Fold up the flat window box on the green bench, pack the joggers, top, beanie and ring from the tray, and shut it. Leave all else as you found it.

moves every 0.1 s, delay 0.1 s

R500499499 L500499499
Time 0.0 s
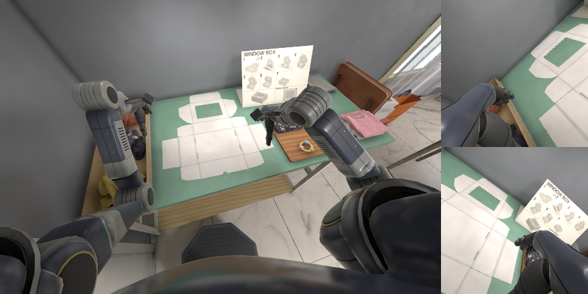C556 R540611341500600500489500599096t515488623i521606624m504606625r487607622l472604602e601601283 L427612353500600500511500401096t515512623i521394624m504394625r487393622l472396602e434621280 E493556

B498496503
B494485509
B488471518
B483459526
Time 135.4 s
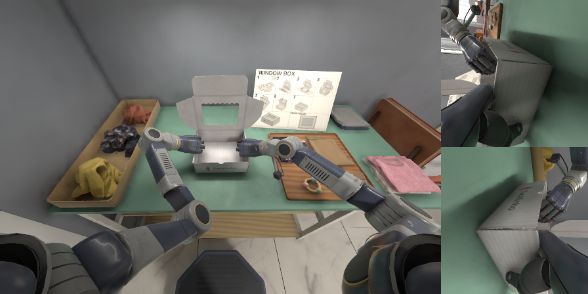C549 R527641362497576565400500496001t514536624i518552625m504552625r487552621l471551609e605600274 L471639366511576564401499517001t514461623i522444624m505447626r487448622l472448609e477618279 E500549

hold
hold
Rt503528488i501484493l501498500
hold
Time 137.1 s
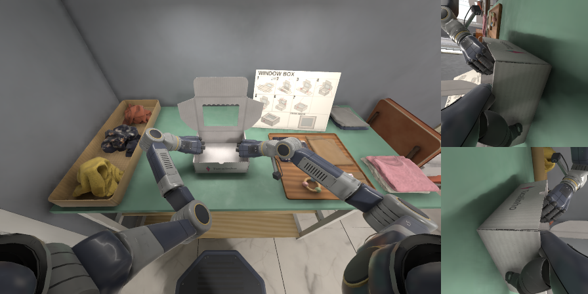C549 R527642363498576565400500496002t514535624i521552625m504552624r487552621l471551610e605601276 L471641367510576564401499517001t513462623i520444624m504447626r488448622l472448610e477619280 E500549

Rt500499500i499501500m500501500r500501500l500502500 Lt500501500i500499500m500499500r500499500l500499500
Rt500498500i499502500m500502500r500503500l501502500 Lt500502500i500498500m500497500r500497500l500497500
Rt500497500i500503500m500504500r500505500l500503500 Lt500503500i500497500m500497500r500496500l500495500
Rt500495499i500510500m500507500r500508500l500508500 Lt500506500i500493500m500492499r500492500l500492500
Rt500488499i500516500m500513500r500511500l501521499 Lt501514501i500484501m500488499r500482500l500482500
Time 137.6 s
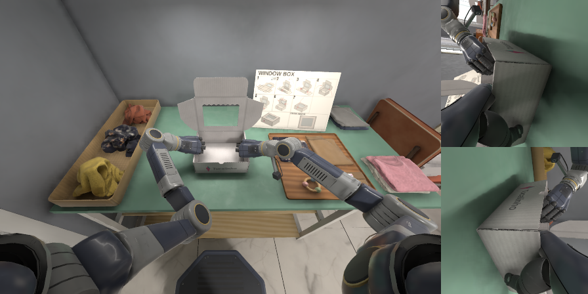C549 R527642363497576565400500496009t514532625i520555625m504555624r487556621l471554610e605601276 L471641367511576564401500517008t513465623i520441624m504443626r487444622l473444609e477619280 E500549

Rt500481500i500518500m500517501r500520501l500522500 Lt501514501i501485501m500484500l500484500
Rt500481500i501521500m500520501r500523501l501524499 Li501492501m500488500r500488500l501490500
Ri501515500m500517500 Lt501504500i501498500l500493499
Rr500508499l501508499
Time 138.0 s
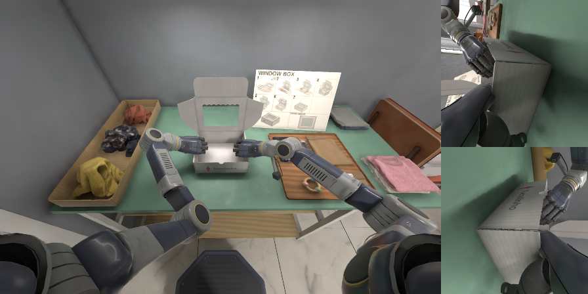C549 R527642363497576565400500496051t514512624i521579626m504577625r487580622l472582610e605601276 L471641367511576564401500517038t514480624i520426625m504426626r487426622l473427610e477619280 E500549

Rt501499500
Rl500501500 Ll500499500
hold
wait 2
R500496499 L499497499
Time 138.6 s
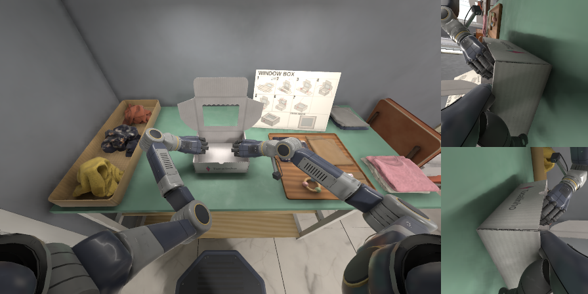C549 R527642363497576565400500496060t515509624i521584625m504584625r487584621l472587609e605601276 L471641367511576564401500517040t515480624i521426625m504425625r487425622l473423609e477619280 E500549

R500486499 L499488499
R499475499 L499478499
R499469499 L500471499
R499467499500500500500e506481509 L499468499e505487512
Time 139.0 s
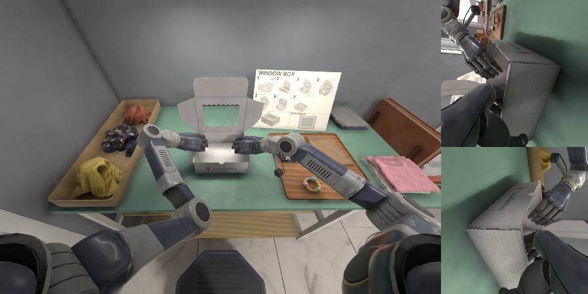C549 R527633363497576565400500496060t515509624i521584625m504584625r487584621l472587609e607597277 L471632367511576564401499517040t515480624i521426625m504425625r487425622l473423609e478617283 E500549

R501466497497501499500 L499468498499499500500e506485514
R503469495493503498500 L499470496496497501500
R505476493488505497500 L498478492492494502500
R506481492485506496500 L496484488488491503500
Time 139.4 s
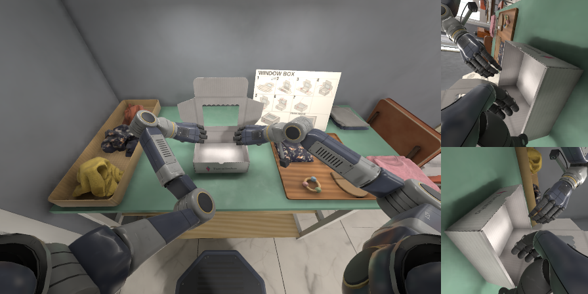C549 R529620361502582557400502500060t515509624i521584625m504584625r487584621l472587609e609587282 L471620365506580560401499512040t515480624i521426625m504425625r487425622l473423609e480611287 E500549

R507483491484507496500 L497487487487490504500
R508484491484507496500 L497487487487490504500
R508485491485506496500 L496487488487490504500e513479509
R506486492487505496500 L496488489487491504500e527463509
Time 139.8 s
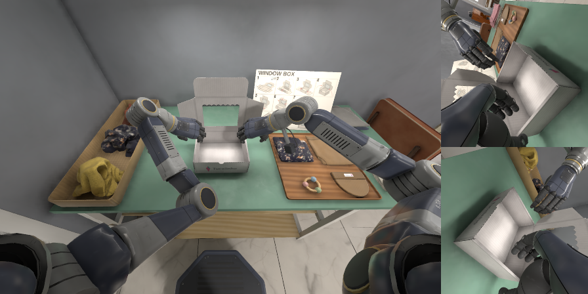C549 R533614357511593536401509509060t515509624i521584625m504584625r487584621l472587609e608576287 L469615359493590543400494498040t515480624i521426625m504425625r487425622l473423609e484605290 E500549

R504490494490504497500 L498489489487492504500e529459507
R503493496493503498500 L498490489489493503500e521465505
L498492492492494503500e513475503
L498495494495496502500e508485501
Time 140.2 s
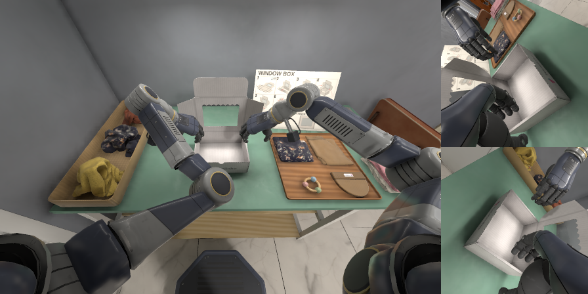C549 R535611355516596525402513512060t515509624i521584625m504584625r487584621l472587609e607572290 L467612355485595527401488489040t515480624i521426625m504425625r487425622l473423609e494591292 E500549

L498498497497498501500e503493501
L499499499
L499499499
hold
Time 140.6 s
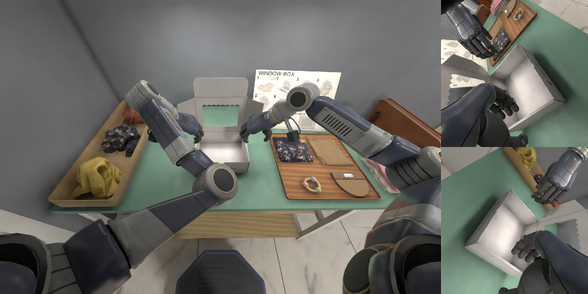C549 R535611355516596525402513512060t515509624i521584625m504584625r487584621l472587609e607572290 L467611354484596524402486487040t515480624i521426625m504425625r487425622l473423609e495589292 E500549

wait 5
B500499500
B500494500
B501486500
B502476501
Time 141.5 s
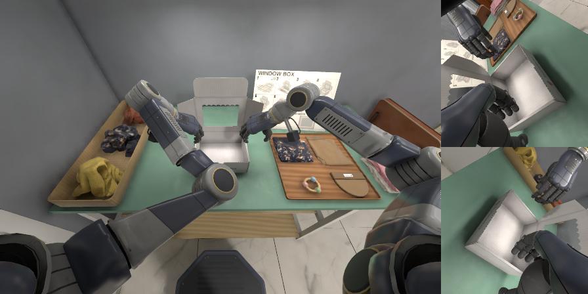C549 R535611355516596525402513512060t515509624i521584625m504584625r487584621l472587609e609572290 L468611354484596524402487487040t515480624i521426625m504425625r487425622l473423609e497589292 E500549

B503468501
B503461500
B503454500
B503448501
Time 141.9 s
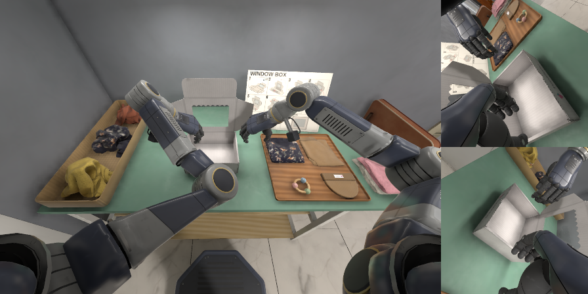C549 R535611355516596525402513512060t515509624i521584625m504584625r487584621l472587609e610572290 L467611354484596524402487487040t515480624i521426625m504425625r487425622l473423609e498589292 E500549

R501499498500500500500 B504443502
B505439501
B505436501
B504435501
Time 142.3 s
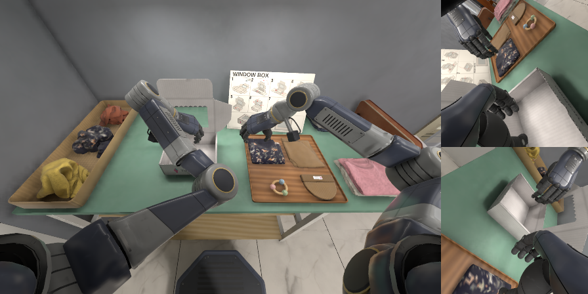C549 R535611355516596525402513512060t515509624i521584625m504584625r487584621l472587609e611572290 L467611354484596524402487487040t515480624i521426625m504425625r487425622l473423609e498589293 E500549

B504434501
B505434501
B505435501
B505438501
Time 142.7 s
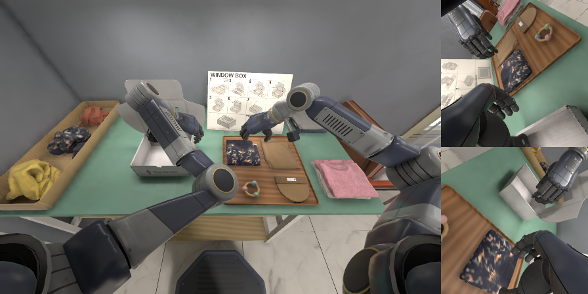C549 R535611355516596525402513512060t515509624i521584625m504584625r487584621l472587609e611572290 L467611354484596524402486487040t515480624i521426625m504425625r487425622l473423609e498589293 E500549

B504442501
B504447501
B503452501
B503459501
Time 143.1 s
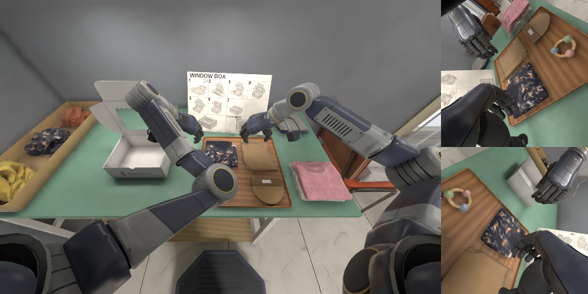C549 R534611354516596525402513512060t515509624i521584625m504584625r487584621l472587609e609572290 L467611354483596524402486487040t515480624i521426625m504425625r487425622l473423609e496589292 E500549

B502467501
B502474500
R497499499 B501482500
B501491500
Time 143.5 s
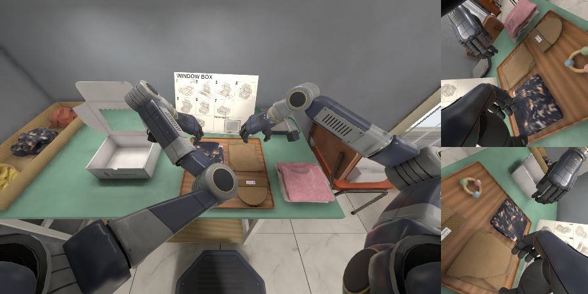C549 R534611354516596525402513512060t515509624i521584625m504584625r487584621l472587609e607572290 L467611354484596524402486487040t515480624i521426625m504425625r487425622l473423609e494589292 E500549

hold
hold
hold
hold
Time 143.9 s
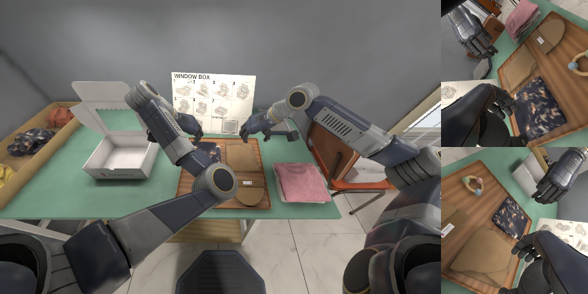C549 R534611354516596525402513512060t515509624i521584625m504584625r487584621l472587609e607572290 L467611354484596524402487487040t515480624i521426625m504425625r487425622l473423609e495589292 E500549

hold
hold
hold
hold
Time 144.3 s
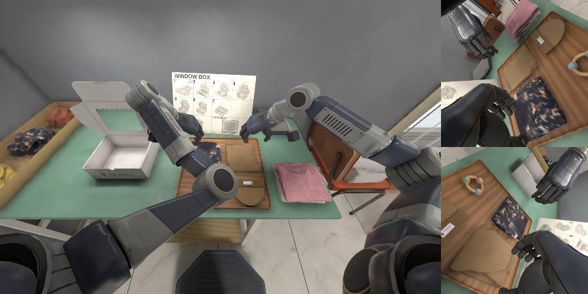C549 R535611354516596525402513512060t515509624i521584625m504584625r487584621l472587609e607572290 L467611354484596524402486487040t515480624i521426625m504425625r487425622l473423609e494589292 E500549

hold
L499498501501500500500
L498495505502500500500e496502503
L497491510504500500500e491504506
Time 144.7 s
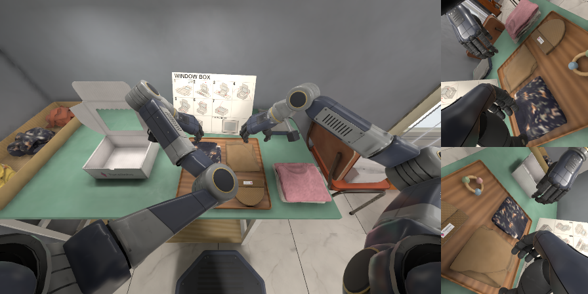C549 R535611354516596525402513512060t515509624i521584625m504584625r487584621l472587609e607572290 L467611355484595525402486487040t515480624i521426625m504425625r487425622l473423609e494589293 E500549

L496488514506500500500e488506508
L496485518508500500500e484508509
L497482521508501500500e480509511
L499481521508502501500e476510512
